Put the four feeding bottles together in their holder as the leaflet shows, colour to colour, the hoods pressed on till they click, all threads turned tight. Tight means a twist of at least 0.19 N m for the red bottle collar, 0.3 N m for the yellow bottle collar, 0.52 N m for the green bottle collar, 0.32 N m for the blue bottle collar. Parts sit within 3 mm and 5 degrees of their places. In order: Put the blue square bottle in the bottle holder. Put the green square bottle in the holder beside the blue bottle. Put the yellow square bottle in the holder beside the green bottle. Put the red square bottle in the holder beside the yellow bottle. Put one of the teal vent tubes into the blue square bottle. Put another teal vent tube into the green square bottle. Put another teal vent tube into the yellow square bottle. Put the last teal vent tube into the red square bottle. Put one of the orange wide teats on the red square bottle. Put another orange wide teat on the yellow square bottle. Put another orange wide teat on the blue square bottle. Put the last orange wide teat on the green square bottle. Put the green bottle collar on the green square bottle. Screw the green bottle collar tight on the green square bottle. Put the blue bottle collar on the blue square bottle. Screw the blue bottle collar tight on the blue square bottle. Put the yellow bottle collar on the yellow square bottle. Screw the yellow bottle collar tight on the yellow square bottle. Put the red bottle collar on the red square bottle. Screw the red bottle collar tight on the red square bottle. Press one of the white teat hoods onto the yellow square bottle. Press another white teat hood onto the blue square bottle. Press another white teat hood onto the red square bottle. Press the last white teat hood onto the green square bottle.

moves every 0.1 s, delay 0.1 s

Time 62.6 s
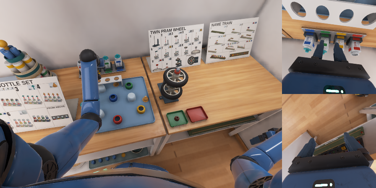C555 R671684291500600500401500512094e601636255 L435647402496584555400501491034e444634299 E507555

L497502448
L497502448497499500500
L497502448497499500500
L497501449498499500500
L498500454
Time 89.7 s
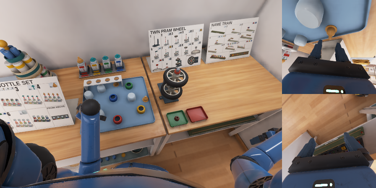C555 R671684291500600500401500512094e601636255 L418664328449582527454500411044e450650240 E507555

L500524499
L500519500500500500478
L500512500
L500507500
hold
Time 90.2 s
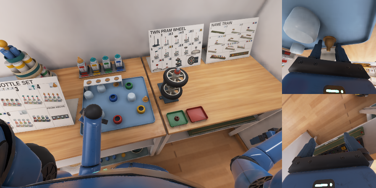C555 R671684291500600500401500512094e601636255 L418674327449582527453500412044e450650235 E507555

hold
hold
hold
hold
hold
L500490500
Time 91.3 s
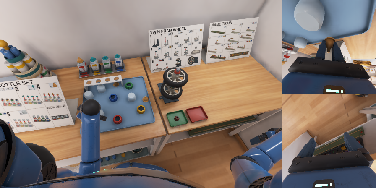C555 R671684291500600500401500512094e601636256 L418665330449582527453500412024e450651242 E507555

L498472539500504500500
L498476544500504500500
L498479547500505500500
L498482548500505500500
L497484548500505500500
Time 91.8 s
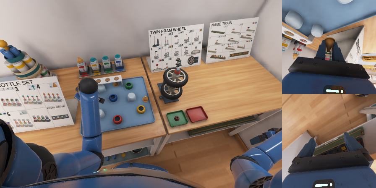C555 R671684291500600500401500512094e601636255 L417650351452582530447500415024e449648268 E507555

L498486549500506500500
L498489550501506500500
L498490550501506500500
L498491550500506500500
L498492550501506500500
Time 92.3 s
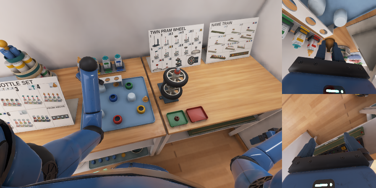C555 R671684291500600500401500512094e601636255 L416644376455582534440500420024e447639292 E507555

L498494551501506500500
L498495551501506500500
L498495550501505500500
L498497550501505500500
L498498550501505500500
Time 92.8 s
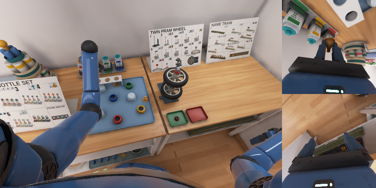C555 R671684291500600500401500512094e601636255 L415640407459582539431500428024e445624311 E507555

L498500547501504500500
L498501538501503500500
L498502527
L498503516501502499500
L498503508
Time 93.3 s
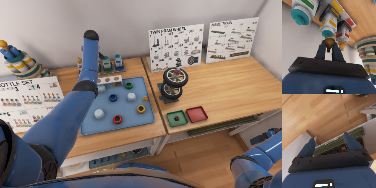C555 R671684291500600500401500512094e601636255 L414640428461582542427499432024e443604326 E507555

L499503503500500500500
hold
hold
hold
hold
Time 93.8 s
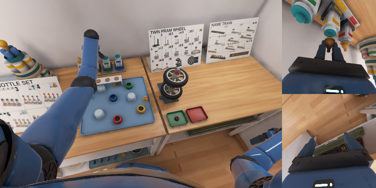C555 R671684291500600500401500512094e601636255 L413641432461582542426500433024e443601328 E507555

L501505500501500500500
L502510500
L502511500
L501509501
L500508500
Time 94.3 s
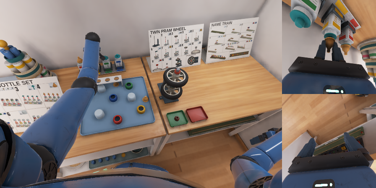C555 R671684291500600500401500512094e601636255 L414644432461582543426500433024e443602327 E507555

L500509499
L500510500
L500510500499500499519
L500510500
hold
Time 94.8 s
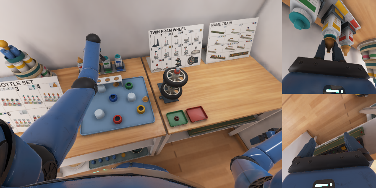C555 R671684291500600500401500512094e600636256 L414647432461582543426501433027e443602328 E507555

hold
hold
hold
hold
hold
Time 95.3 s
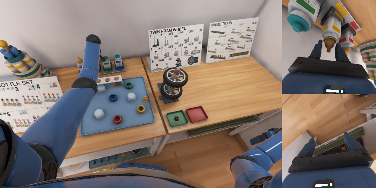C555 R671684291500600500401500512094e601636256 L414647432462582543426501433044e443602327 E507555

hold
L507497494501503500500
L516493487501507501500
L525494479500511501500
L533496474500514500500
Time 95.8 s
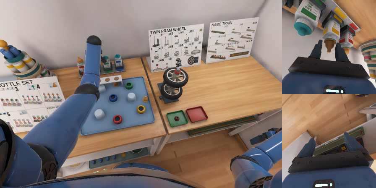C555 R671684291500600499401500512094e601636255 L417646429464581545423501437044e444609323 E507555

L537500473501516500500
L537502474501517501500
L537505475501518501500
L536506476500518500500
L535506478500518500500
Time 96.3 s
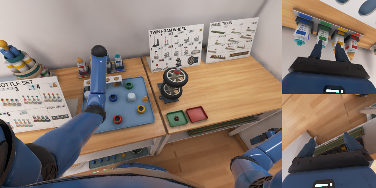C555 R671684291500600500401500512094e601636255 L436646415478580556407501462044e449628308 E507555

L534506478501518500500
L533507478501517500500
L533507479501517500500
L533507479501518500500
L532507479501518500500
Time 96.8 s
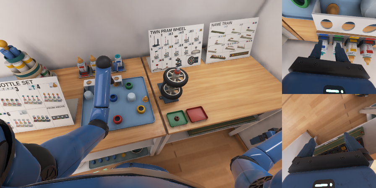C555 R671684291500600500401500512094e601636255 L457650402499579561400500499044e452637295 E507555

L532507478500517500500
L532507478500517500500
L532508478501518499500
L532508478501518499500
L533508477501518500500
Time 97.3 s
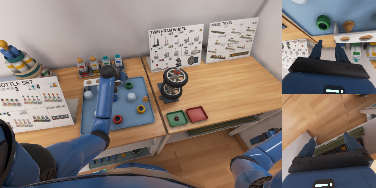C555 R671684291500600500401500512094e601636255 L474654389520578559405500532044e454643284 E507555

L534508476501517500500
L534508475500517499500
L535508475500518499500
L536509473501518499500
L537509472501517499500
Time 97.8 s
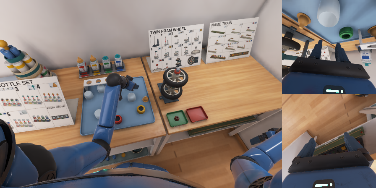C555 R671684291500600500401500512094e601636255 L494659376539577550421500562044e455646276 E507555

L536508474500515499500
L532507476500513499500
L523505482500510499500
L515503488500506500500
L507502493500503500500
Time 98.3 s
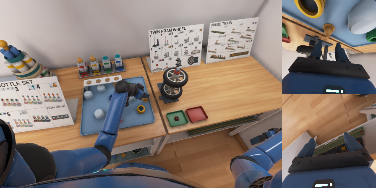C555 R671684291500600500401500512094e601636256 L510663363551576540438500579044e457648269 E507555

hold
hold
hold
hold
L500512501
L499523501
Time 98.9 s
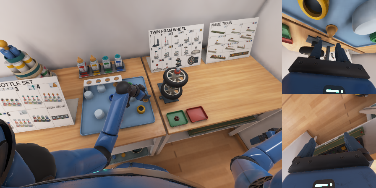C555 R671684291500600500401500512094e601636255 L511663362551576539439500580044e457648269 E507555

L499523501
L500518501500500500478
L500512500
L500507499
hold
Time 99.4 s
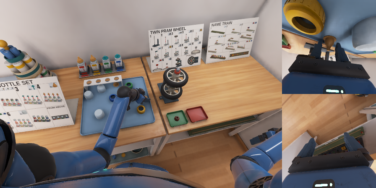C555 R671684291500600500401500512094e601636255 L511674363551576539440500580044e456648266 E507555

hold
L500500500
hold
hold
hold
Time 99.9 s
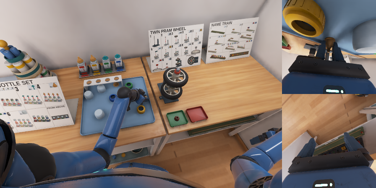C555 R671684291500600500401500512094e601636256 L511674362551576539440500580025e456649266 E507555

L500491500
L499481501
L499477504
L497478508
L493475518500497500500
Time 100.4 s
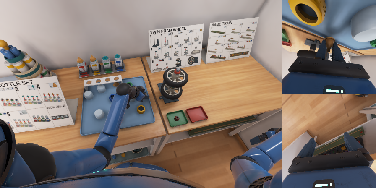C555 R671684291500600500401500512094e601636255 L511668363551576539439500580024e457648268 E507555

L489472528499494500500
L484473536499491500500
L479475541500489500500
L477479543500488500500
L475481544500487501500
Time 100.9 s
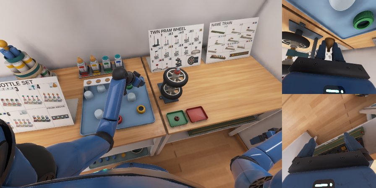C555 R671684291500600500401500512094e601636255 L502653382545577546428501570024e459643283 E507555

L473484544501486501500
L472485543501486500500
L470487543500487500500
L469488543500487500500
L469489542501488500500
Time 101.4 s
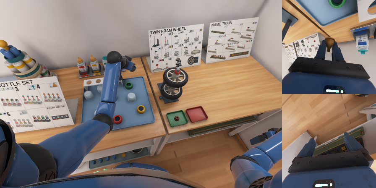C555 R671684291500600500401500512094e601636255 L489645404533577555414501552024e458633300 E507555

L468490541501490500500
L468492540
L467493540500498501500
L468494538
L470495535
